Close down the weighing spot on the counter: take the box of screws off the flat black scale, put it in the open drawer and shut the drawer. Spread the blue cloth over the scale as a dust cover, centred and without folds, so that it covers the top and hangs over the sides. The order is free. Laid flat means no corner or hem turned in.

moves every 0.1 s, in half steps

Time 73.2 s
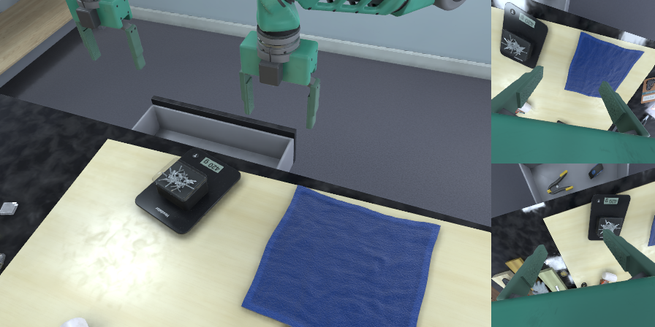C548 R424626441500600500592500461104e497583498 L507626391500600500592500461104e583590441

hold
R500504500 L500504500
R500516500e500516500 L500516500e500516500
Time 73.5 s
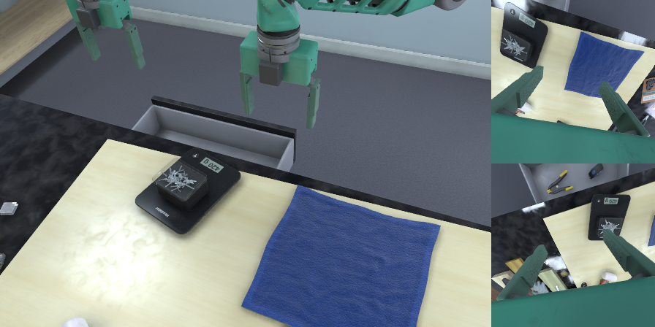C548 R424626441500600500592500461104e497583498 L507626391500600500592500461104e583590441

R500534500e500534500 L500534500e500534500
R500552500e500548500 L500550500e500548500
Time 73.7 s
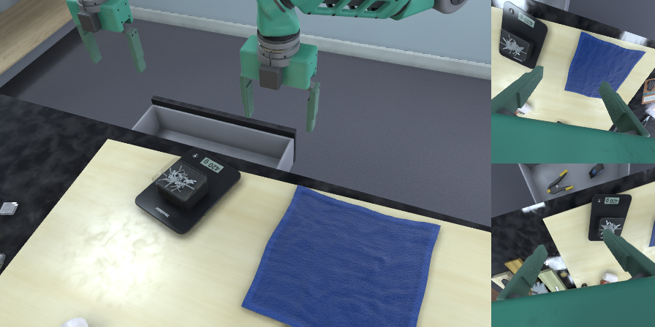C548 R424627441500600500592500461104e497586498 L507628391500600500592500461104e583592441

R500558500e500552500 L500558500e500552502
R500556500e500552500 L500556500e500552502
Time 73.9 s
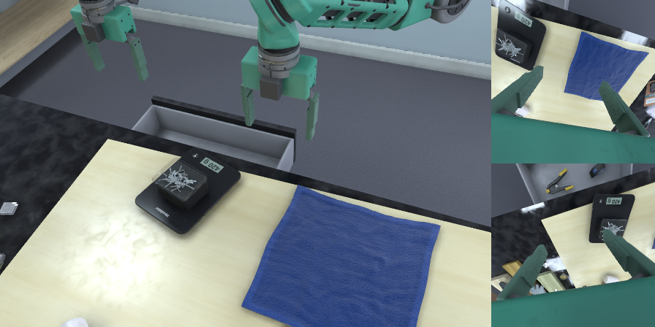C548 R424633441500600500592500461104e497591498 L507633391500600500592500461104e583597441

R500552500e500552500 L500554500e500552500
R500550500e500552500 L500550500e500552500
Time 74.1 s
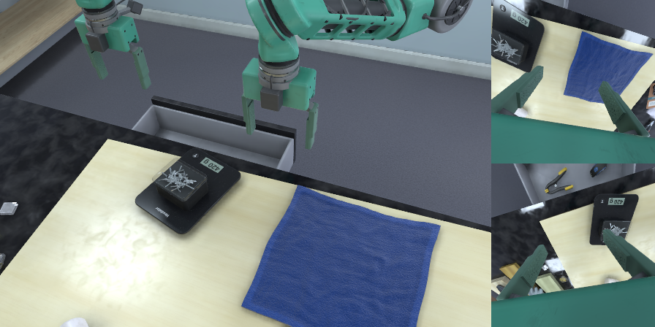C548 R424638441500600500592500461104e497596499 L507639391500600500592500461104e583602441

R500550500e500552500 L500550500e500552500
R500550500e500552500 L500552500e500552500
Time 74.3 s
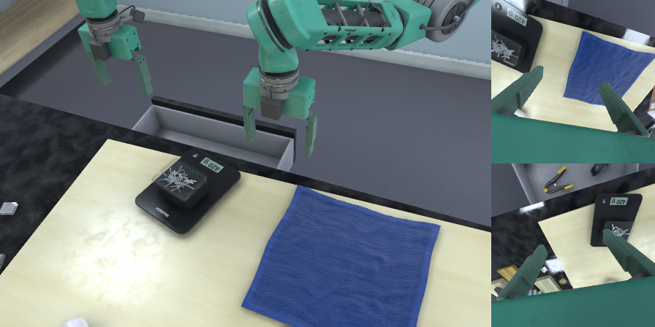C548 R424643441500600500592500461104e497601499 L507643391500600500592500461104e583607441

R500544500e500548500 L500544500e500548500
R500532500e500538498 L500532500e498538499
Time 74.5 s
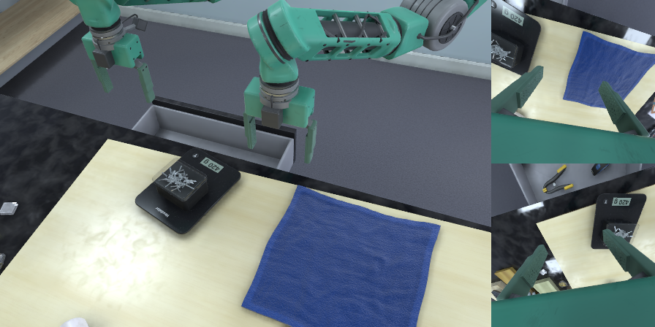C548 R424649441500600500592500461104e497605499 L507649391500600500592500461104e583612441

hold
R500502500
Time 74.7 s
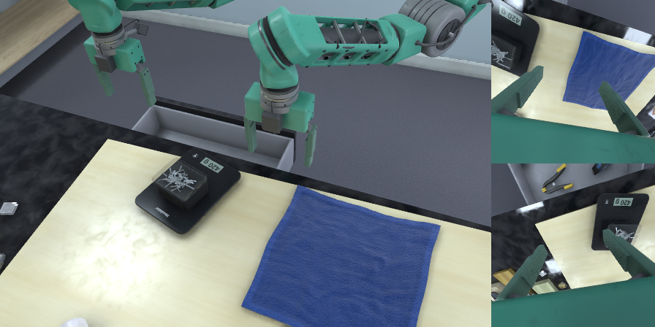C548 R424651441500600500592500461104e497608498 L507651391500600500592500461104e583615441

hold
hold
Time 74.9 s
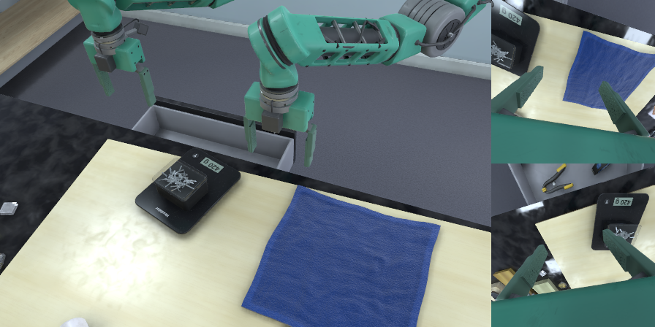C548 R424650441500600500592500461104e497608498 L507651391500600500592500461104e583614441

hold
R503504495500494500500
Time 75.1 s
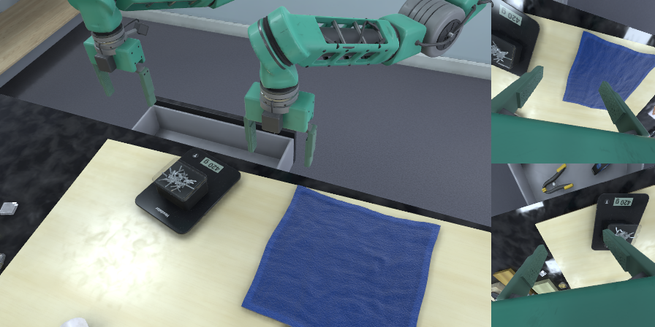C548 R424650441500600500592500461104e497608498 L507651391500600500592500461104e583614441

R507506488500486500500
R517512477500476500500
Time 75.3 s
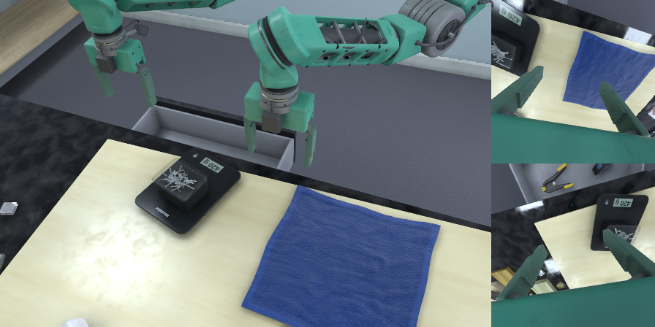C548 R425651440500600500593500464104e497608498 L507651391500600500592500461104e583614441

R522516472500468500500
R527520467500462500500
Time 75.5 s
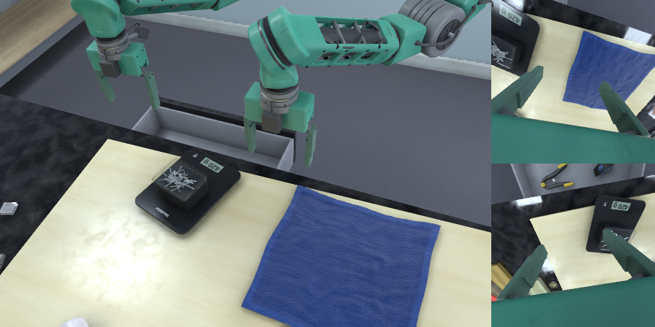C548 R427652438500600500596500474104e497608498 L507651391500600500592500461104e583614441

R526520465500458500500
R528520462500458500500
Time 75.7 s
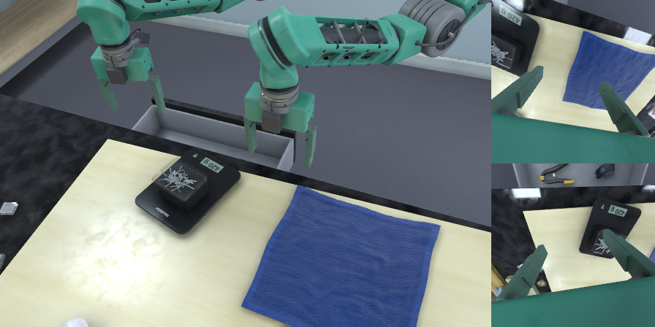C548 R429654434500600500599500487104e498609497 L507651391500600500592500461104e583614441

R526520463500458500500
R528520464500458500500
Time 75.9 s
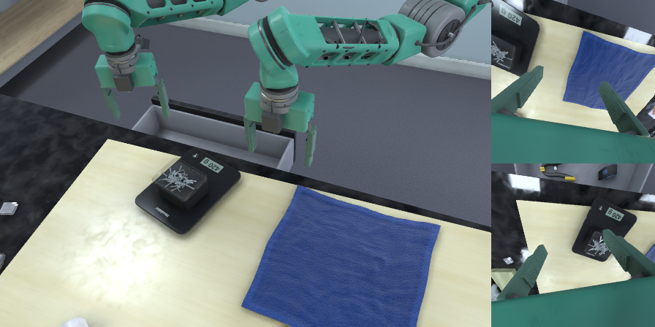C548 R431656432500600500600500497104e498609496 L507651391500600500592500461104e583614441

R526520465500458500500
R528520464500460500500
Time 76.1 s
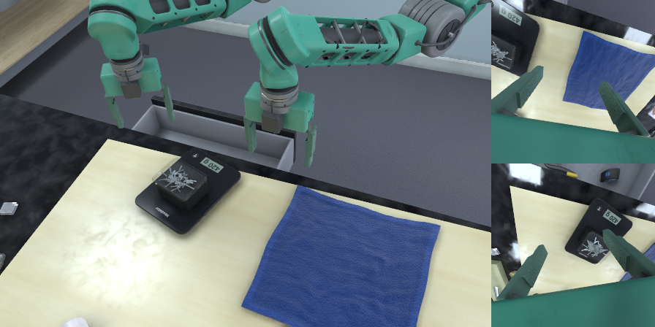C548 R434658427500600500599500515104e499609495 L507651391500600500592500461104e583614441

R528520462500458500500
R528518462500458500500
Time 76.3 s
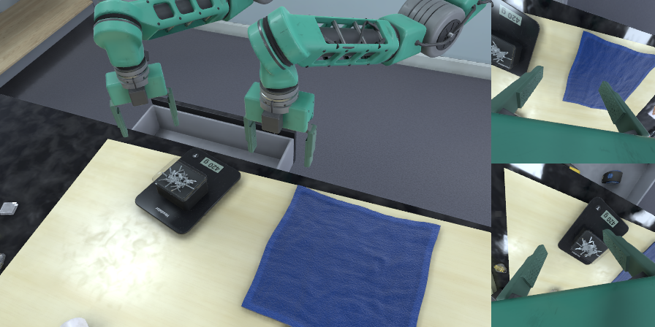C548 R437660424500600500596500528104e499609494 L507651391500600500592500461104e583614441

R526518465500458500500
R526520465498460499500
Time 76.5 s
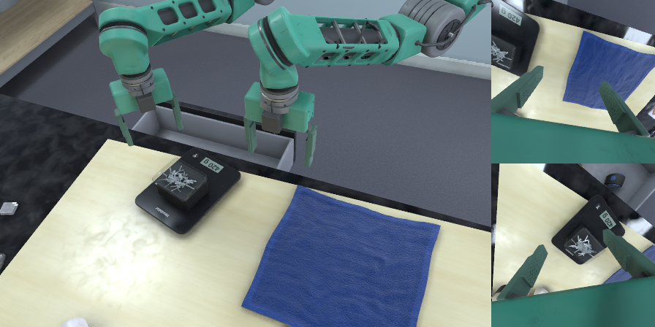C548 R439661421500600501592500538104e499609493 L507651391500600500592500461104e583614441

R526520465498458499500
R526522465500458500500e503494487 Le500502500
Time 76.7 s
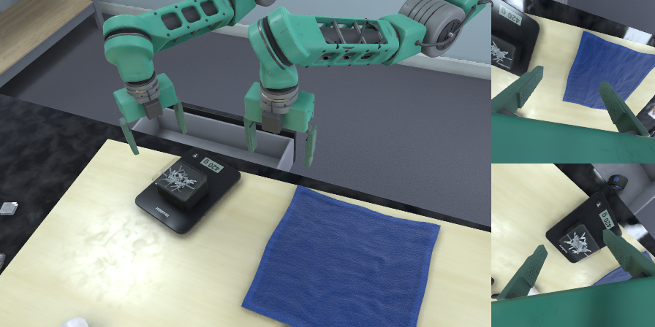C548 R442664417500600500585500553104e499610492 L507651391500600500592500461104e583614441

R528526462500458500500
R529538460500460500500
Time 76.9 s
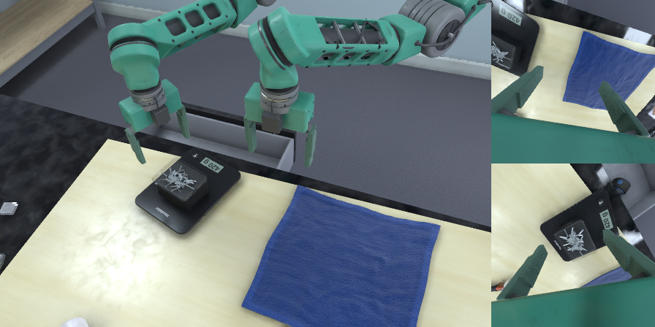C548 R445666413500600500576500565104e499609490 L507651391500600500592500461104e583615441

R531548459500464500500
R527548467500470500500
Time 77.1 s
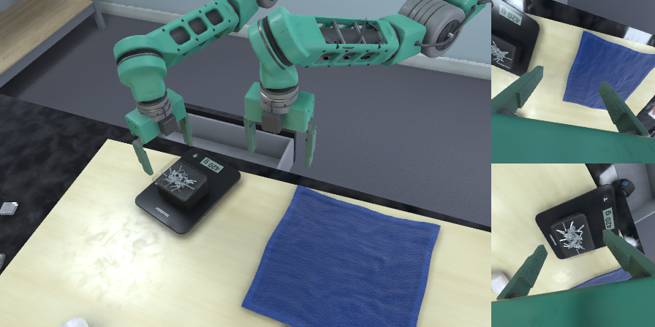C548 R447670410500600501568499574104e499610488 L507651391500600500592500461104e583615441

R520538474498480500500
R509522485498490500500
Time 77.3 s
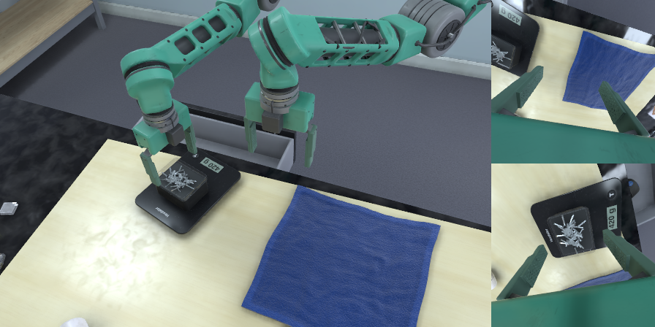C548 R449674407500600500562500579104e500611487 L507651391500600500592500461104e583615441

hold
hold
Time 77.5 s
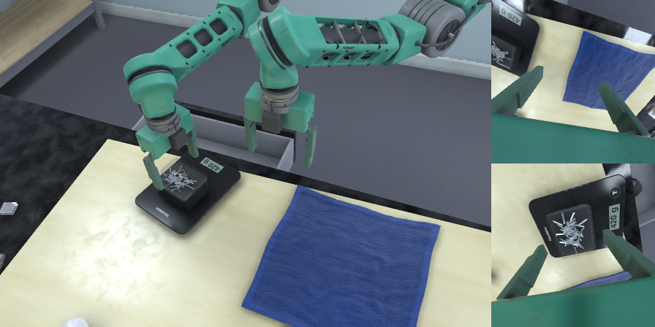C548 R450676406500600500560500580104e500611487 L507651391500600500592500461104e583615441

R500500500500500500500
hold
R499506502
